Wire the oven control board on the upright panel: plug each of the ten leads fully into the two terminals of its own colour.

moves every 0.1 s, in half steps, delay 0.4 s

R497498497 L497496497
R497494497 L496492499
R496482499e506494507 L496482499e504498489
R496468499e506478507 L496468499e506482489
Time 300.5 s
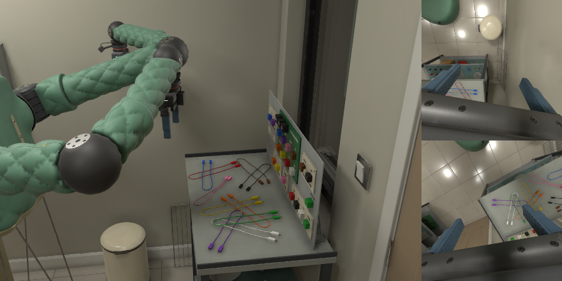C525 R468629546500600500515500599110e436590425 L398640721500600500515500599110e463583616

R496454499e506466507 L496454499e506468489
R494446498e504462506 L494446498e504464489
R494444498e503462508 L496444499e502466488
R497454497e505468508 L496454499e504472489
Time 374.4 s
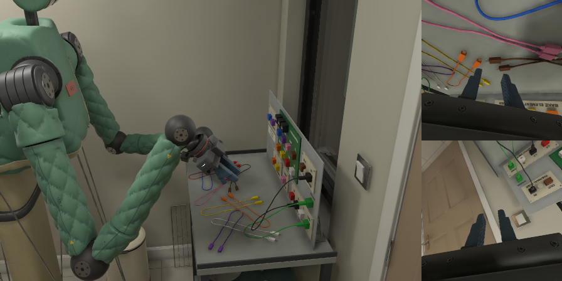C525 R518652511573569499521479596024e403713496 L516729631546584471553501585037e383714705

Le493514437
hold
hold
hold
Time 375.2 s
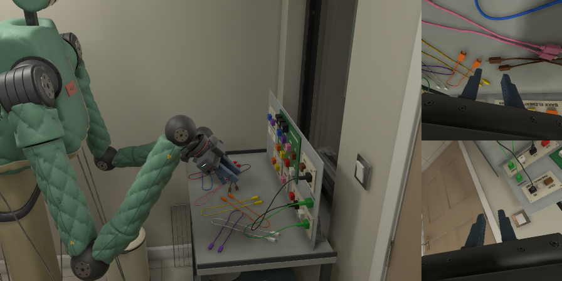C525 R518652511573569499521479596024e403713496 L517729631546584471553501585037e376723680

L502434502500534500500e555480539
L504448504500554500500e565472558
L506472505500566500500e566466568
L503494506498570500500e565464564
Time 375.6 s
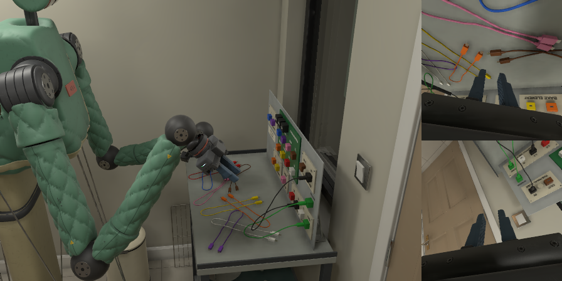C525 R518652511573569499521479596024e403713496 L517722631545584470555501584023e378722681

L503504506498572500500
L501508506498570500500
L501518508500568500500e565462536
L501530510500564500500e558466523
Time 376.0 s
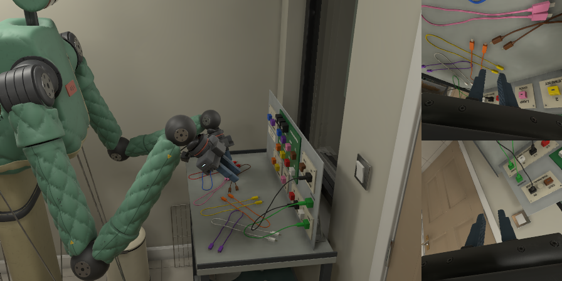C525 R518652511573569499521479596024e403713496 L518713632530584455583500555023e389717692

L499548506500548500500
L499560506500528500500
L498550504500514500500
L498532502
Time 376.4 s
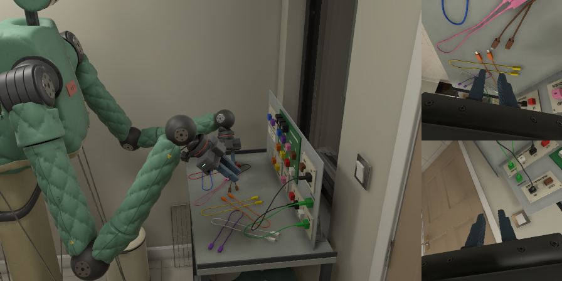C525 R518652511573569499521479596024e403713496 L519717633503584446600500506023e402709703

L498512500
hold
hold
L498498502
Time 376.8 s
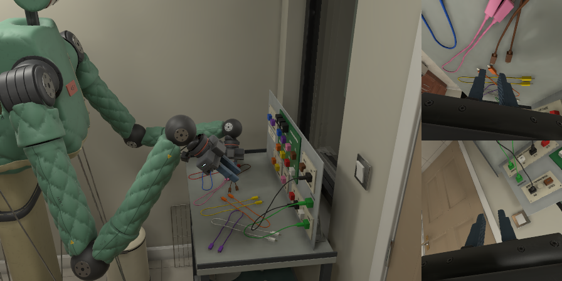C525 R518652511573569499521479596024e403713496 L519728634492584446599501487023e406706705

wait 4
L498498502
hold
hold
hold
L496504498
L497514492
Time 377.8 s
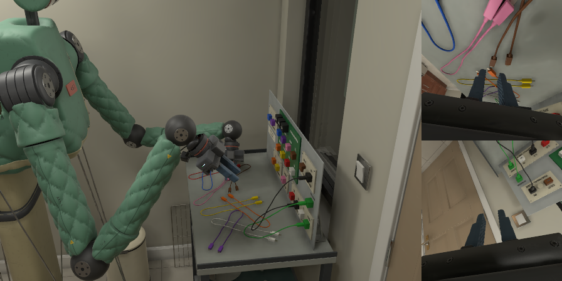C525 R518652511573569499521479596024e403713496 L519730634493584446599501487023e406706705

L495528486498498498500
L495536486
L495534490500498500500
L498520496
L500510500
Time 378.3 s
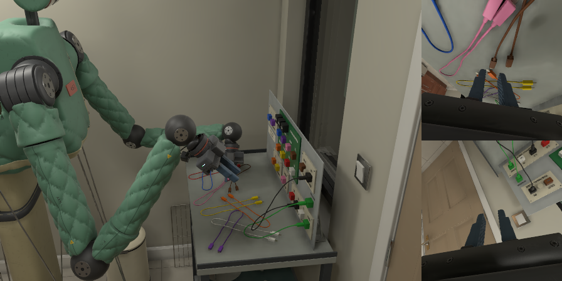C525 R518652511573569499521479596024e403713496 L519732633493584446599500487023e406707705

hold
hold
hold
L496496502500500500477
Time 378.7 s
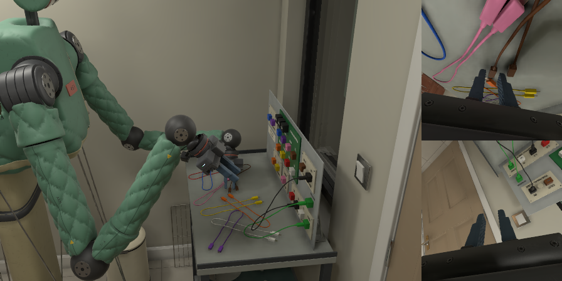C525 R518652511573569499521479596024e403713496 L519739630494584446599500488023e404708703

hold
hold
hold
hold
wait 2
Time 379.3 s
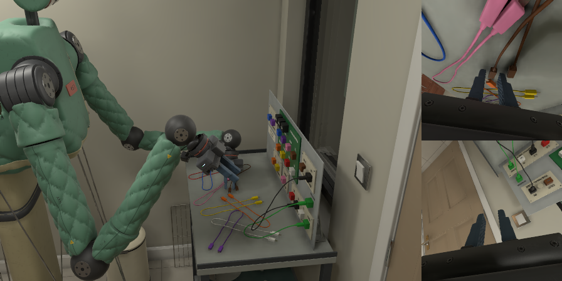C525 R518652511573569499521479596024e403713496 L519739631493584446599500488022e404708703

hold
L500488502
L500472502
L498450502e514496497
L498428500e520494498
L500406498500496500500e526488498
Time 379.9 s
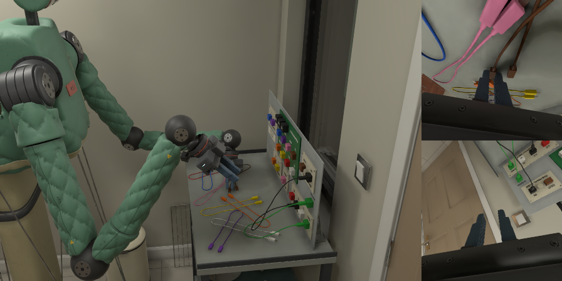C525 R518652511573569499521479596024e403713496 L519739631493584446599500488011e404708703

L505390492500488500500e531486495
L516394475500470500500e528496474
L530402456498450500500e524506450
L539420445498436500500e520514431
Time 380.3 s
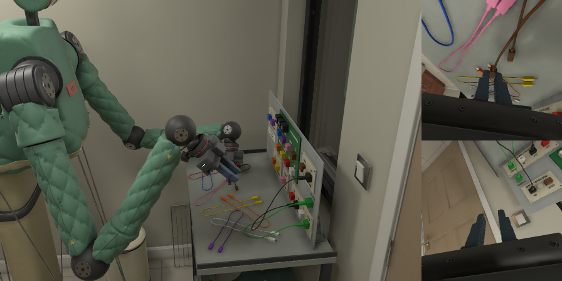C525 R518652511573569499521479596024e403714496 L519729631494584446599500489011e405708703

L541438443500432500500e517514423
L541442443500428500500e518514413
L541442445500428500500e522510408
L541444449500428498500e526504404
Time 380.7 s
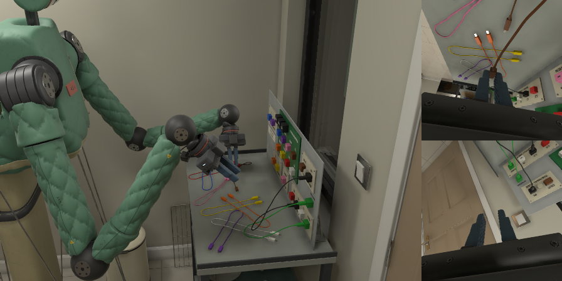C525 R518651511573569499521479596024e403713496 L524705624509584446599500517011e410707698

L541442449500428498500
L539442449500428498500
L537442449500428500500
L536442451500428500500
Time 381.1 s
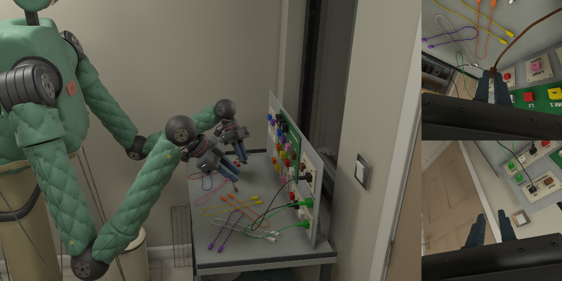C525 R518652511573569499521479596024e403713496 L533693612535584458576501564011e413710681

L540448453500430498500
L559468463500440498500
L576488475500454500500
L581504491500474500500
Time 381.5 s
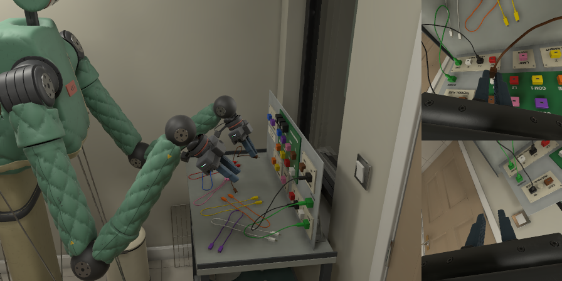C525 R518652511573569499521479596024e403713496 L542681601552583482532501595011e420709659

L572514504
L551514510
L530504507
L512498503
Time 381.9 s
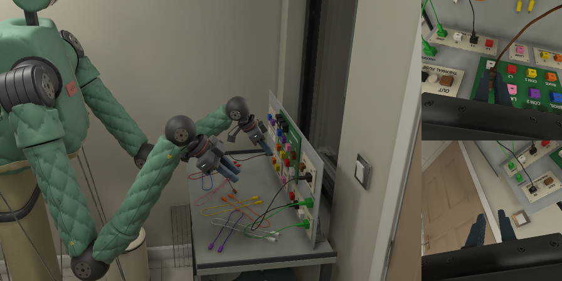C525 R518652511573569499521479596024e403713496 L556676593555583504492501600011e430700639

hold
hold
hold
hold
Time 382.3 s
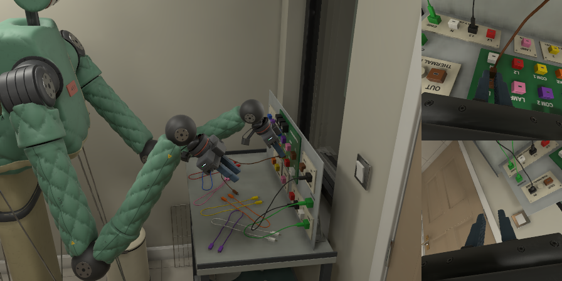C525 R518652511573569499521479596024e403713496 L567679594555583505491501600011e436695638

hold
hold
hold
hold
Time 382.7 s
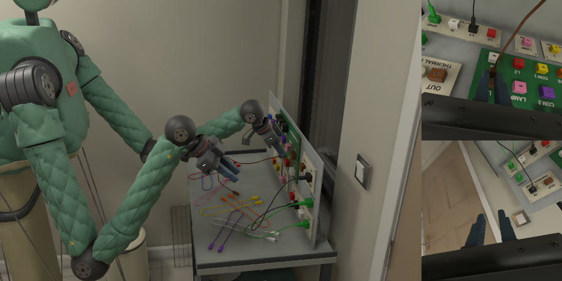C525 R517652511573569499521479596024e403713496 L567679593555583505491500600011e437695638

hold
hold
L502498504
L505498506
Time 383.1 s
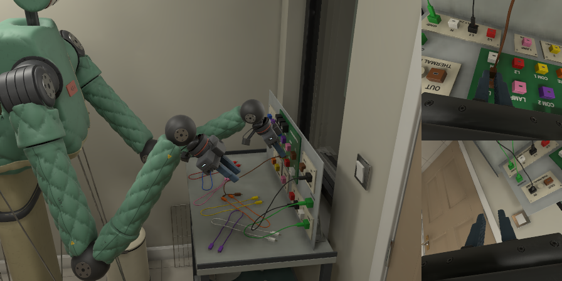C525 R518652511573569499521479596024e403713496 L567679594555583504491500600011e437695638

L507498507
L508498505
L508498505
L510500505
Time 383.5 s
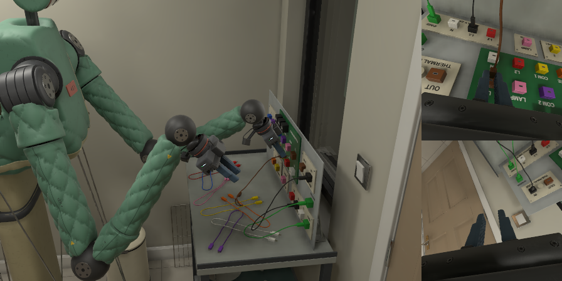C525 R518652511573569499521479596024e403713496 L567679594555583505491500600011e437695638

L510498503500500498500
L510498503
L510498503
hold
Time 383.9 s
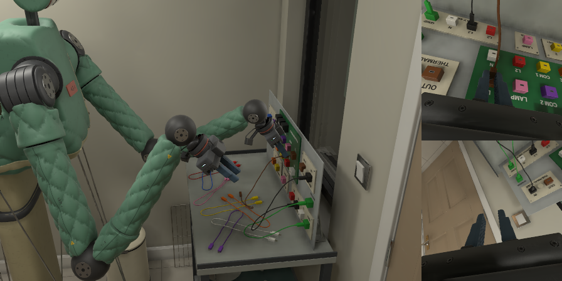C525 R518652511573569499521479596024e403713496 L569679595555583505491500600011e438694638

hold
L508498505500500496500
hold
hold
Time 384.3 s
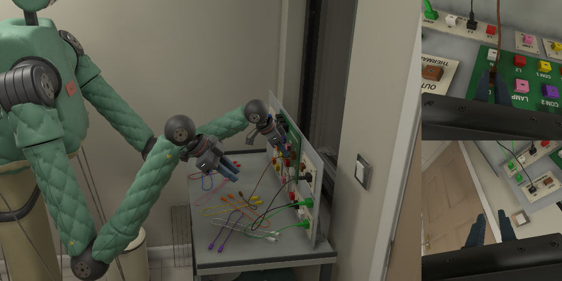C525 R517651511573569499521479596024e403713496 L570679595555584505491500600011e439693638

hold
L510498505
L514498505
L520498506
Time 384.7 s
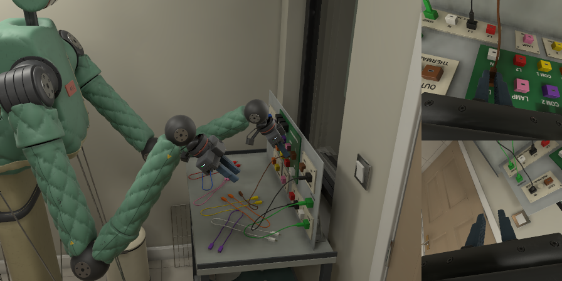C525 R517652511573569499521479596024e403713496 L571679595555583505491500600011e439693638

L524498506
L528498506501500492500
L530498507
L526498506
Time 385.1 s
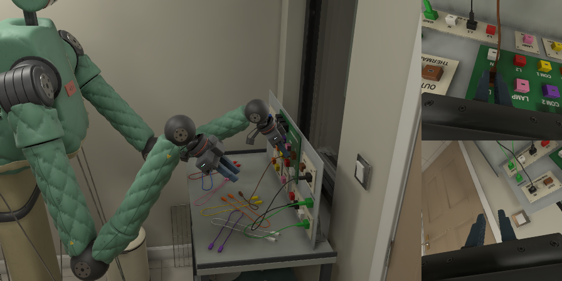C525 R517651511573569499521479596024e403713496 L571679595554584505491500600011e440693638

L522500506
L514500505
L506498505499500492500
L500498504498500496500
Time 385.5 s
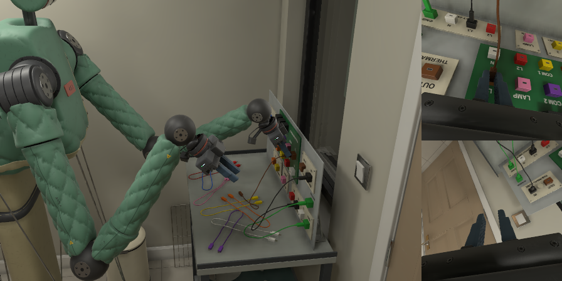C525 R517651511573569499521479596024e403713496 L572679595553584505491500600011e441691638

L496498504
hold
hold
L494494501
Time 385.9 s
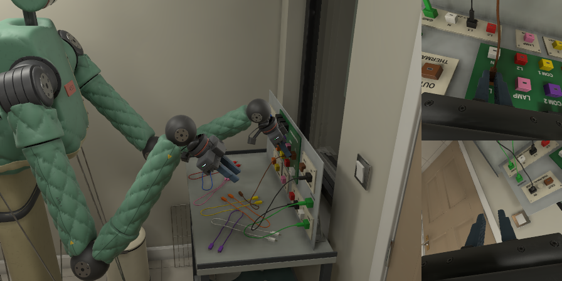C525 R518652511573569499521479596024e403713496 L572679595554584505491500600011e441692638

L494494501500500500500
hold
hold
L496496502
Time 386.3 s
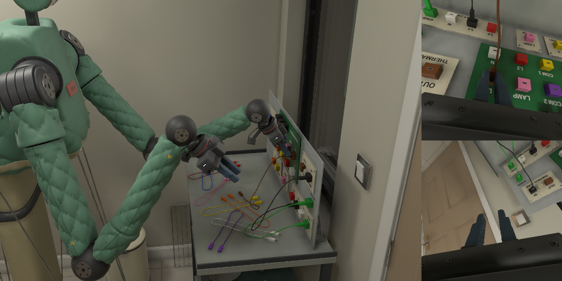C525 R518652511573569499521479596024e403713496 L572679595555583504491500600011e440693638

hold
hold
hold
R501504514500494502500 L496496502500500500514
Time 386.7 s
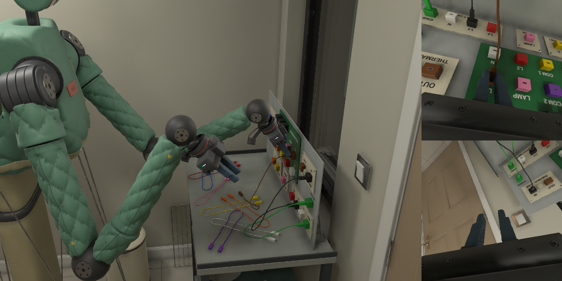C525 R518652511573569499521479596024e403713496 L572679595555583504491500600011e440693638

R502512528498486502500
R505524553498474502500
R508534573498464504500 L494494501
R512548595495450506500 L486492503
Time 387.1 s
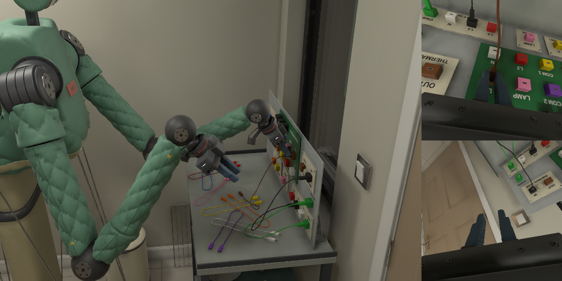C525 R518652511573569499521479596024e403713496 L572679595555583505491500600011e440693638

R514558612494440505500 L476488502
R514564620494436505500e508496497 L455478504500498500500
R512564621494434503500e518494500 L435468510
R507564623492434501500e528492498 L417462535498496498500
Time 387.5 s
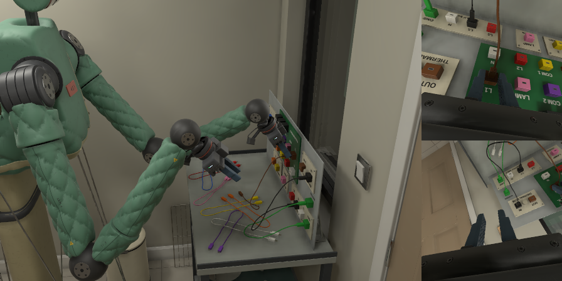C525 R519657521570571511504481598024e401714496 L571679594555583505491500600025e439693638

R505566623492432501500e538488499 L410460562496494496500
R500564620492432501500e544486504 L420466589496492496500
R494568620492432501500e547484508 L432474609496492496500
R488566615492432499500e549486514 L444480616496490496500
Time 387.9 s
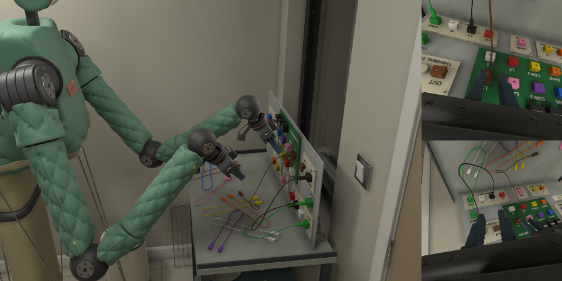C525 R523673549554575539455486588024e402713495 L561674596555583505490500600025e435696638

R484566615492432497500e552486521 L446480618495490494500
R486566615492432495500e562484529 L444478618495490494500
R492566612492432495500e571480540 L441478619497490494500
R511560607493436493500e582474553 L444480616497490494500
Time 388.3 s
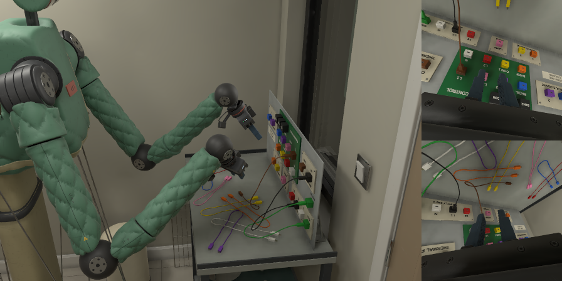C525 R523688574529578555418491557024e410711495 L545668615558581506485504599025e425705647

R527560605495438494500e591468564 L446480616497490494500
R536568595495444494500e586466570 L446478616497490494500
R535574583497452494500e574468571 L444478616497490494500
R529574555496468496500e549478556 L444478616497492494500
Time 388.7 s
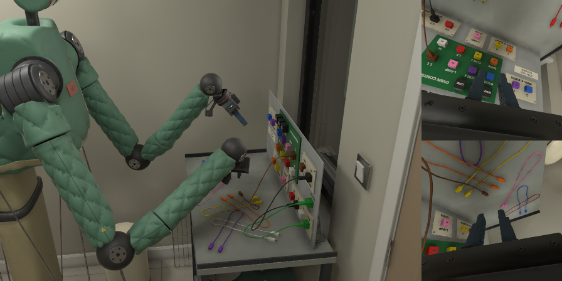C525 R522703599502581558401495510024e421708501 L533663640562578507478509597025e416711659

R520572530498482498500 L442480615497492494500
R509552511 L442478613497490492500
R502534500500498498500 L442478613497490492500
R500512496 L446478610499490494500
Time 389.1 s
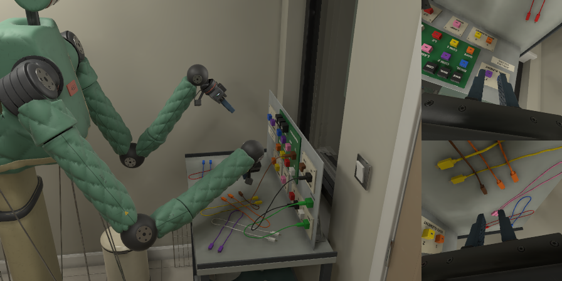C525 R529719618483583553404499471024e438701514 L522659665565575509472513595025e407714670

R500504498 L449480608499490494500
L456482595499492494500
L463486575498494496500
L474488550
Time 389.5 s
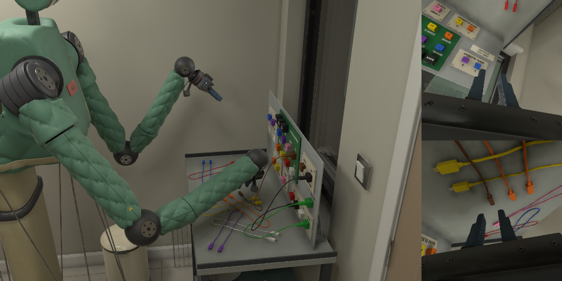C525 R531729621481584551406500466024e440701519 L511656687568572510468517593025e398717680

L483490529500496498500
L491494511
L496496500
hold
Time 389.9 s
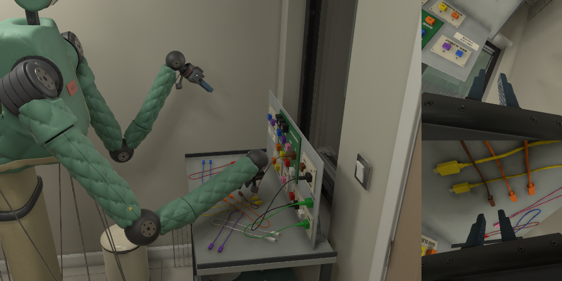C525 R532730621481584551406500466024e440701519 L501652709571570513463520591025e391717688

hold
hold
hold
R498496496 L498496496
